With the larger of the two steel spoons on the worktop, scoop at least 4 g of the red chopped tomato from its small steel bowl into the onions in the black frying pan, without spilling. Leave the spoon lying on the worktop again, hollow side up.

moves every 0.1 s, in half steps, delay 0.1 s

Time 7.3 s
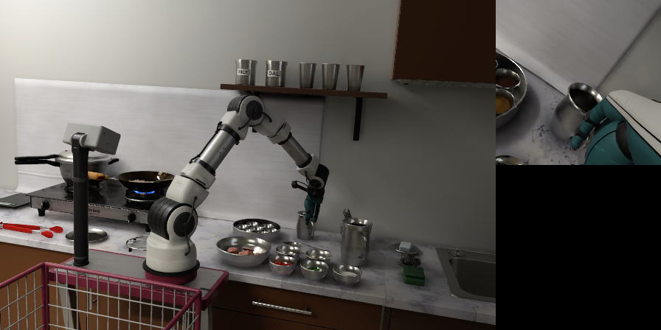C511 R571638696493600503521499598004t515531625i521567625m505534591r488568622e503529635

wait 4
R496494499
hold
R497496500
hold
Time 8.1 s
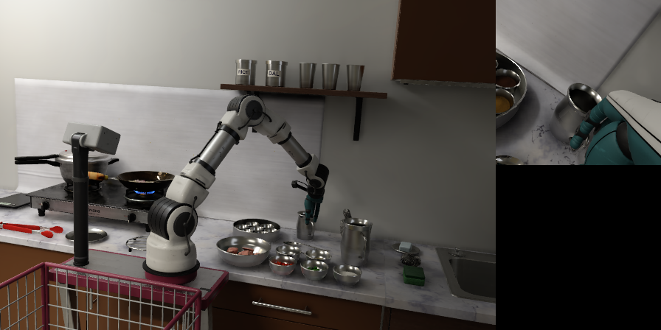C511 R571638696493600503521499598004t515531625i521567625m505534591r488568622e503529635

hold
R499520492500502500500
R500548483
R501570478
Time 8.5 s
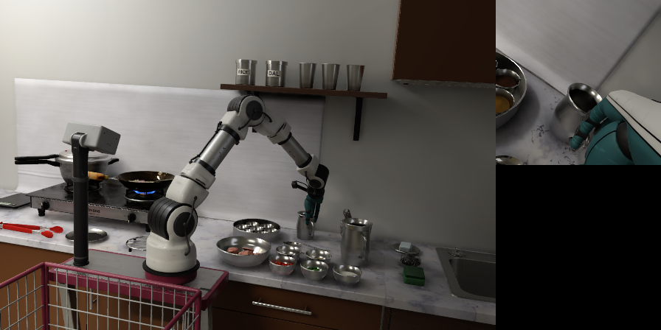C511 R571642695493600503522499598004t515531625i521567625m505534591r488568622e505531636

R500578480498500499500
R500566487
R498550493e525528514
R497526498
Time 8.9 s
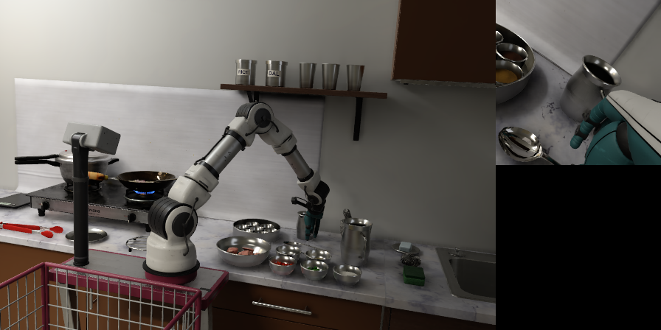C511 R572656692493600502522500598004t515531625i521567625m505534591r488568622e512537637

hold
hold
hold
R498498499
R498502499
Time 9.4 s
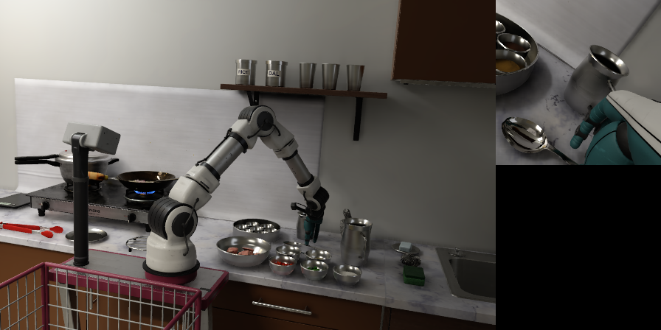C511 R572658692494600502522500598004t515531625i521567625m505534591r488568622e512537638

R498506499502502501500
R498506499
R500506497
R498506499
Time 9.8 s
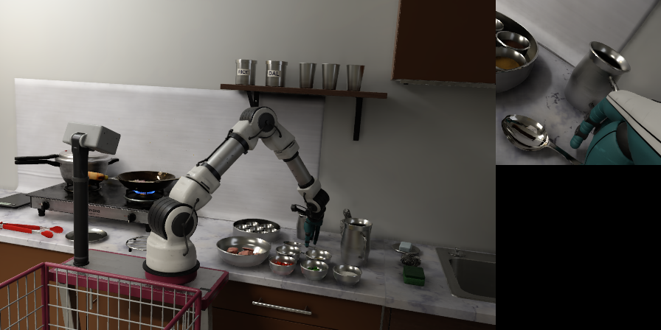C511 R572660692493600503523499597004t515531625i521567625m505534591r488568622e513539638

R498506499
R497504498
R497502498
R498500499
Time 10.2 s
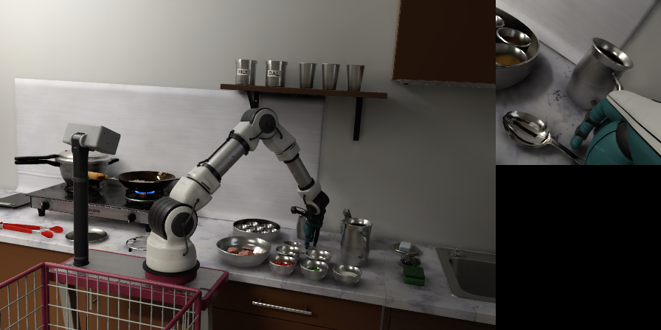C511 R572662692493600503523499597004t515531625i521567625m505534591r488568622e514539638

R498500499
R498502499
R498502499
R498502499
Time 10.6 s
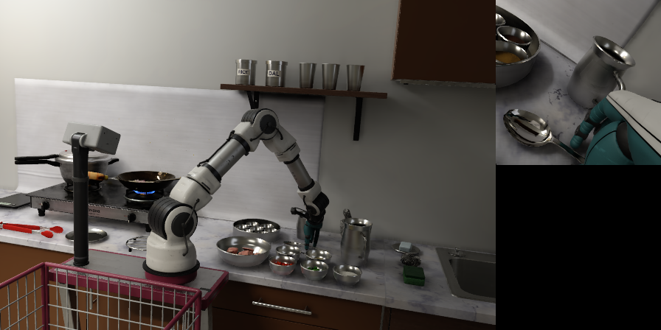C511 R572663692493600503523499597005t516531625i521567625m505534591r488568622e515540638

R498496499t499501499
hold
Rt498501499
Rt499500500
hold
Rt500500501
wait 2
R497494498t501500500
Rt501500499
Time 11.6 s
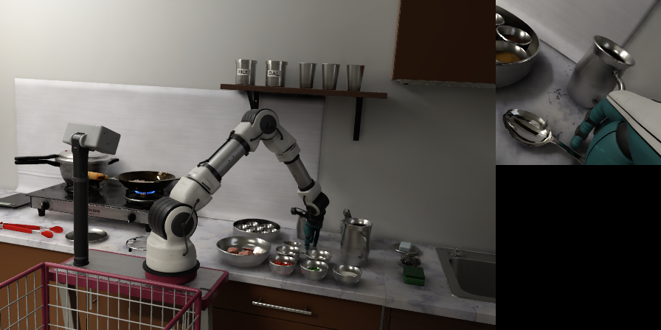C511 R572663692493600503523499597004t515531625i521567625m505534591r488568622e515540638

hold
hold
hold
Rt499507500i500496500r500497500
Rt500508500i501496500
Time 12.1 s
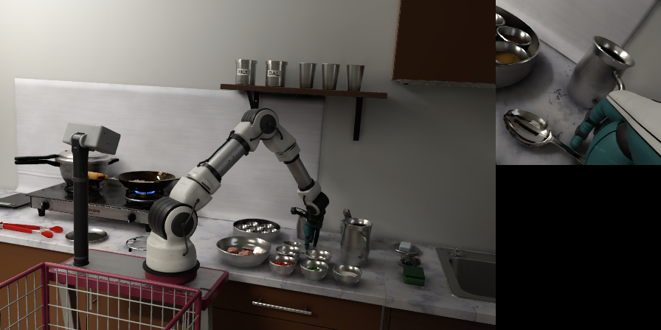C511 R572662692493600503523499597003t515532624i521567626m505534591r488567622e515540638

Rt500508500i501496500
Rt500509499i500496500
Ri500496500
Ri499496500
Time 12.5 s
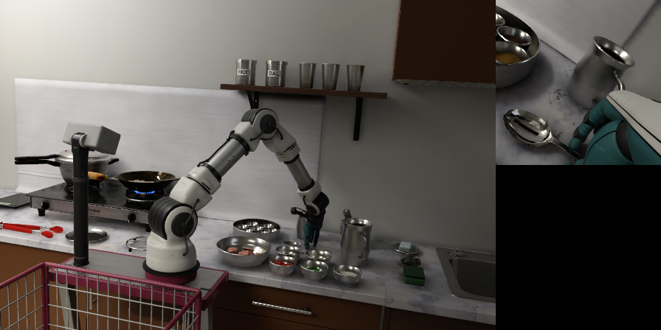C511 R572662692493600503523499597000t516538624i522562626m505535592r488565622e515540638

Rt499504499i500496500
Ri499496500
Rt499505498i500496500
Rt498508497i500496500
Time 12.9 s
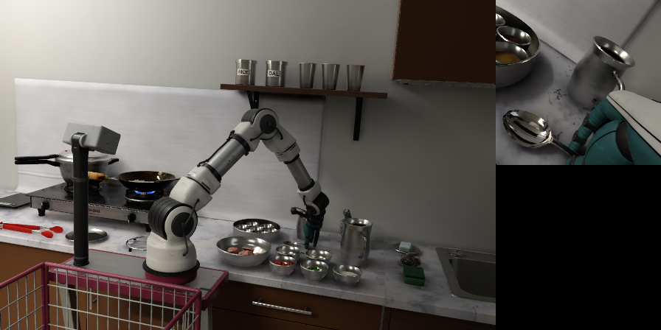C511 R572662692493600503523499597000t517540624i521557626m505535592r488565622e515540638

R498496499t497511495i500496499
Rt496513494i499494498
Rt496514494i499492497
R500488500502500507500i499492497
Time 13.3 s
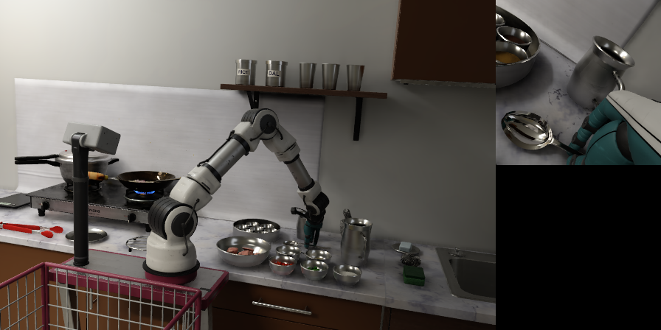C511 R572662692493600503523499597000t516544622i521555626m505535591r488565622e515540638

R501480498505500514500t498504499i500497499
R501476498505500516500t499500501i500499500
R498482499503500512500t500500501
Ri500499500
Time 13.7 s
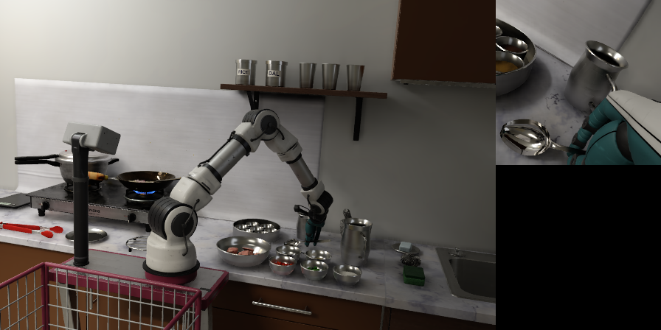C511 R572659692484599505523499597000t516542623i521555626m505535592r488565622e516540637

Ri500499500
Rt499502499
R498488499502500507500i500501500
R501476498506500519500t498504498i500504500
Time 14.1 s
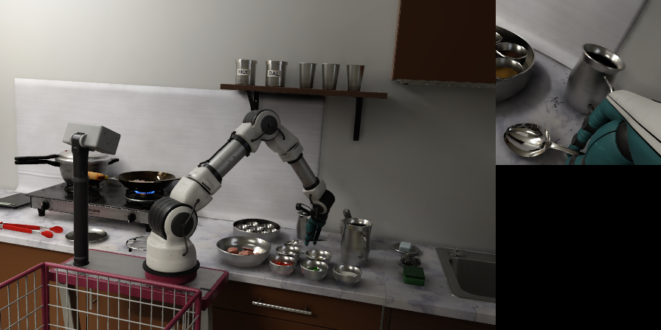C511 R572659692483598505523499597000t517541624i521554626m505535592r488565622e516541637

R502476497504500518500t497506497
R500486497t496508497m501498500
R497494498500500503500t496509497i500498499m502497499
Rt495509497i500495499
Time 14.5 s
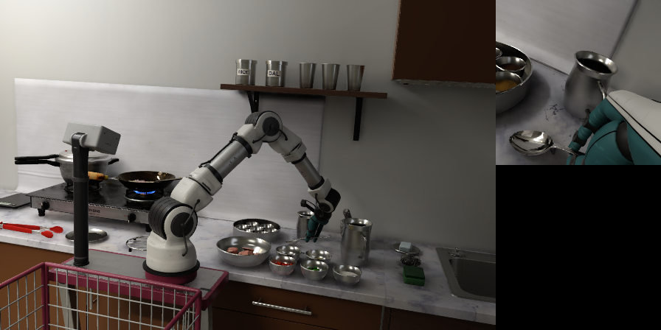C511 R572656692473596507523499597000t517543623i521559626m506534592r488565622e517542637

Rt494509497
Rt493508497m501496498
Rm500496498
Rr500498500
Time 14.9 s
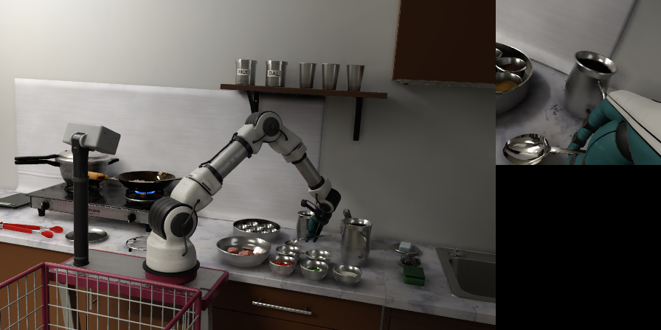C511 R572656692473596507523499597000t517543623i521556626m506534592r488565622e518542637

Rt493508497r500491497
Rt493508497m500496498
Rr500492497
Rm500496497r501492496
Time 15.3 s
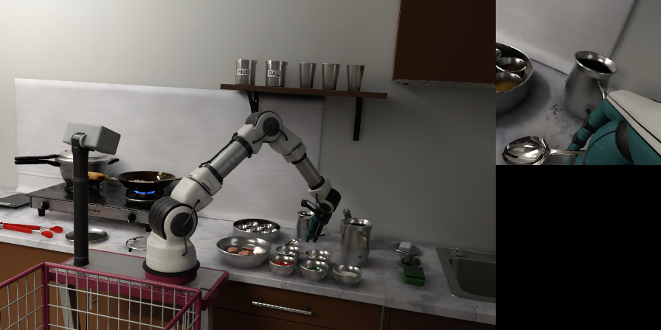C511 R572656692473596507523499597000t516542624i521556626m505533592r488556619e518542637

Rt494510496m501497497r501492496
Rt495510495m502497496r501492496
Rt495511495r501493495
hold
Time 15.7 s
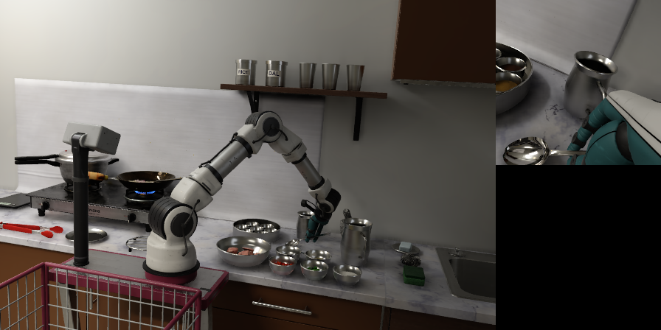C511 R572656692473596507523499597000t516543623i521556626m506533591r489548615e518542637

Rt499500500m500500501r501493495
Rr501493495
Rt498500500
Rt496503500i500496499m500501502
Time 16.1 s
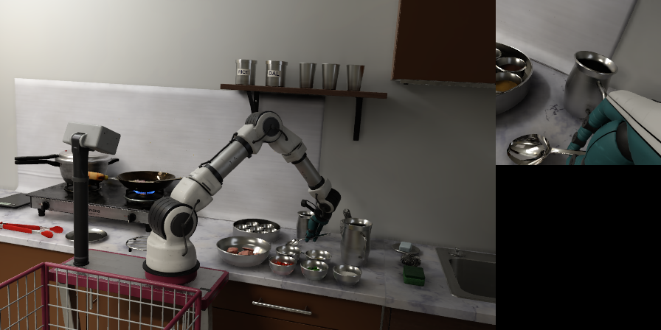C511 R572656692473596507523499597000t517541624i521556626m506533591r489542610e518542637

Rt495505499m500502502r501498498
R497482498500500497500t494507498
R495462496499500494500t496505498
R492434494497500490500t496507496m500501502
